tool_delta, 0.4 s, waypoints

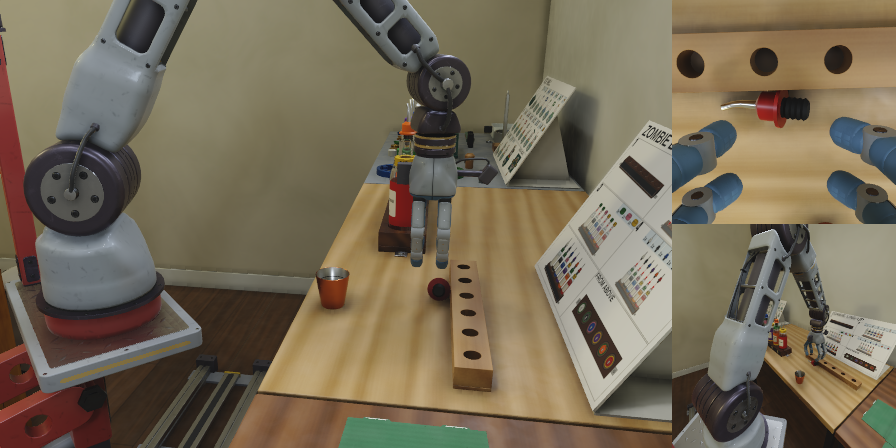R 142 317 828, 0 100 0, -17 0 -98, 55, tips 18 -36 146, 18 36 147, -18 35 146, -18 -35 146. Base. Camera 400, 0 31 95, 100 1 0

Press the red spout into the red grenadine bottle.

R500500549500500503501t500500500i500500500m500500500r500500500 B500500500
